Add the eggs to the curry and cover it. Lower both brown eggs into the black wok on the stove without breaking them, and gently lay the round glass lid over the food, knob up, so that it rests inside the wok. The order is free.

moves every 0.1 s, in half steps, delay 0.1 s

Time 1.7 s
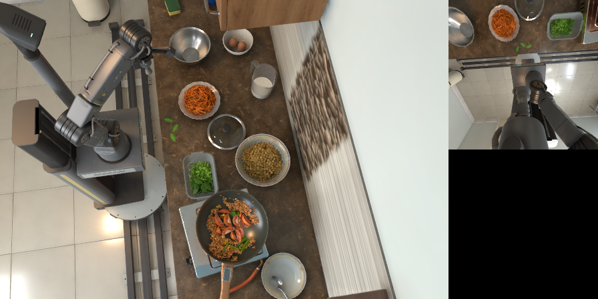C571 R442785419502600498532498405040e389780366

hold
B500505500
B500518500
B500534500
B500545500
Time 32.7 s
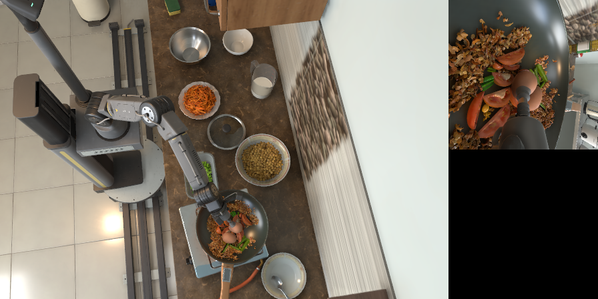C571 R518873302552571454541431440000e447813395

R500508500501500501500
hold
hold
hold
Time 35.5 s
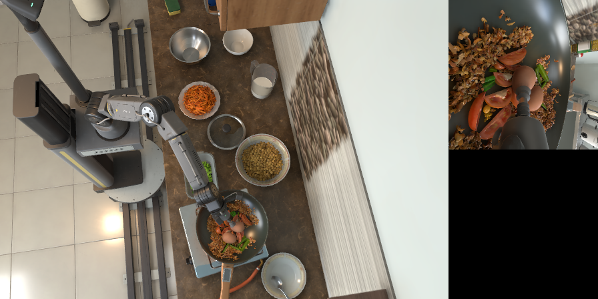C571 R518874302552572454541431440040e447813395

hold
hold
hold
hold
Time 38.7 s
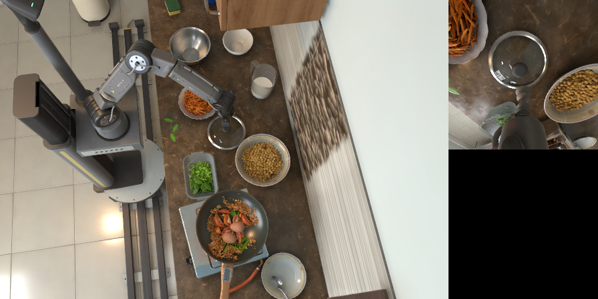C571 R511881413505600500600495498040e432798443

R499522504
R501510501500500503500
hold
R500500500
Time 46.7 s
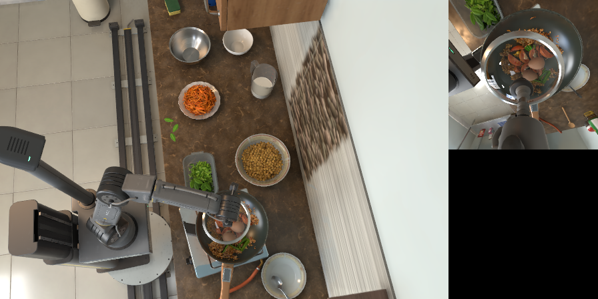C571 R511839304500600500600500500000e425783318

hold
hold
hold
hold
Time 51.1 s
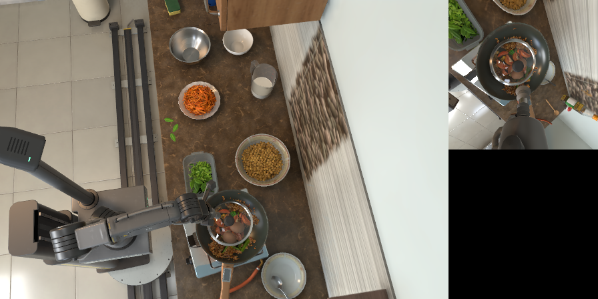C571 R502826303547588503588454491040e398779277

R475476497504504470500e444518462
R480484500503504480500e459514476
R487492502503502489500
R496496499
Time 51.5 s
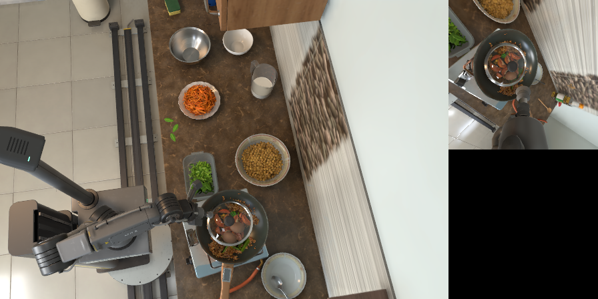C571 R497821303563578503577438486040e386783267

hold
hold
hold
hold
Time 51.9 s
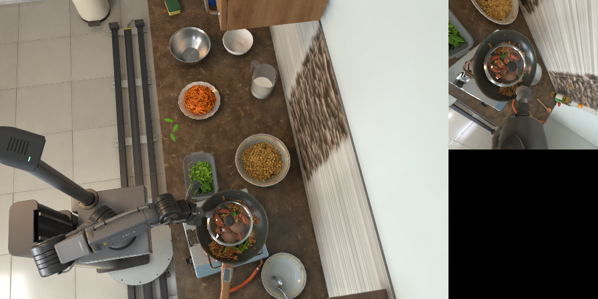C571 R496821303564577504576437486040e384784267

hold
hold
hold
hold
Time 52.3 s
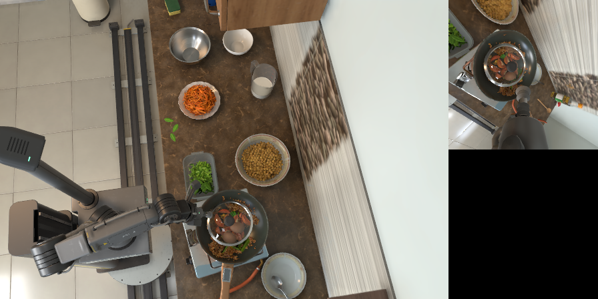C571 R496821303564577504577437486040e384784267

hold
hold
hold
hold
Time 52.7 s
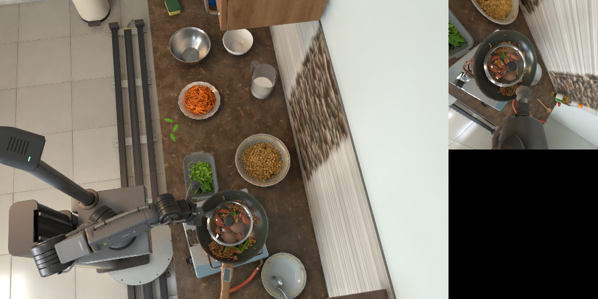C571 R496821303564577504577437486040e384784267

hold
hold
hold
hold
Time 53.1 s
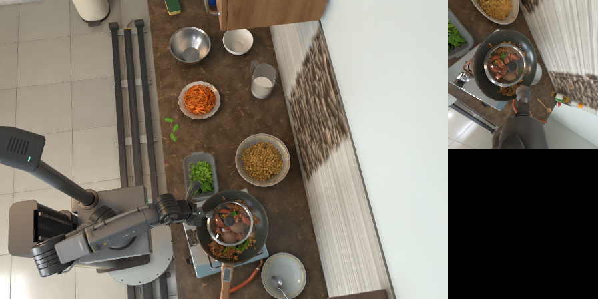C571 R496821303564577504577437486040e384784267

hold
hold
hold
hold
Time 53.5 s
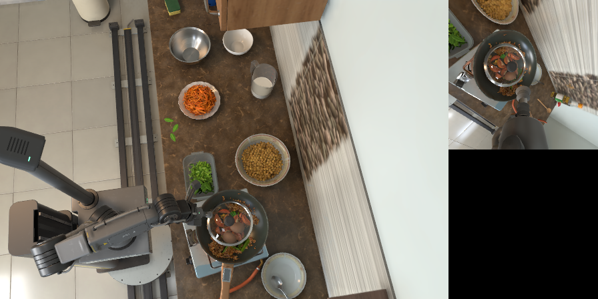C571 R496821303564577504577437486040e384784267

hold
hold
hold
hold
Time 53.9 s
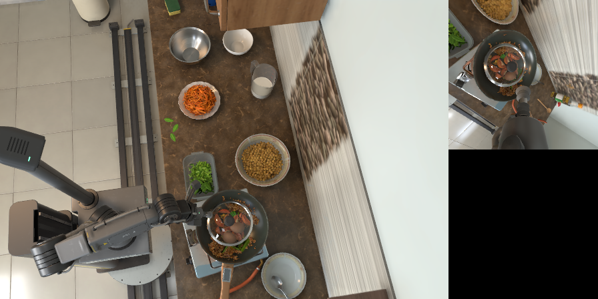C571 R496821303564577504577437486040e384784267

hold
hold
hold
hold
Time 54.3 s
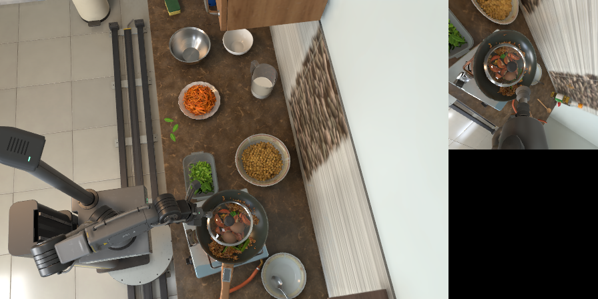C571 R496821303564577504577437486040e384784267

hold
hold
hold
hold
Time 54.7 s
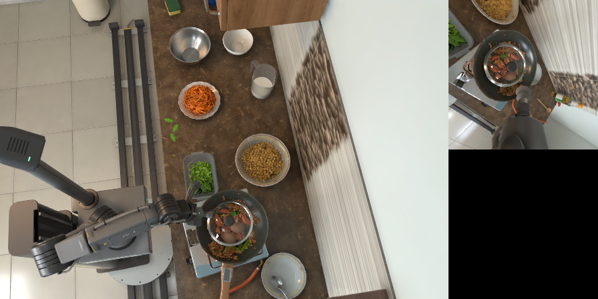C571 R496821303564577504577437486040e384784267

hold
hold
hold
hold
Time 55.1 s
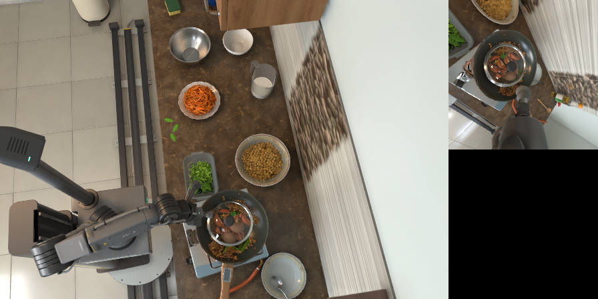C571 R496821303564577504577437486040e384784267

hold
hold
hold
hold
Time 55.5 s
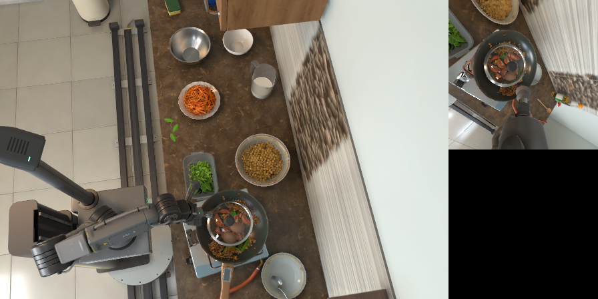C571 R496821303564577504577437486040e384784267

hold
hold
hold
hold
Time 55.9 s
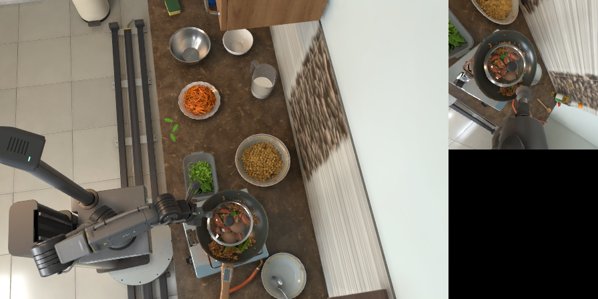C571 R496821303564577504577437486040e384784267

hold
hold
hold
hold
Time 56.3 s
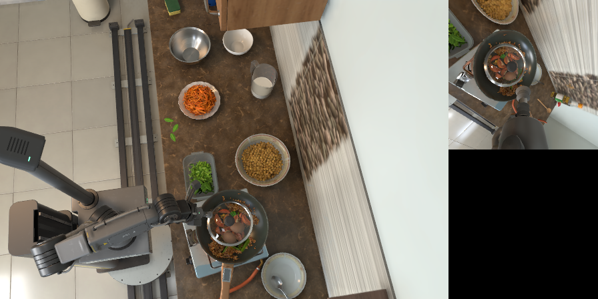C571 R496821303564577504577437486040e384784267

hold
hold
hold
hold
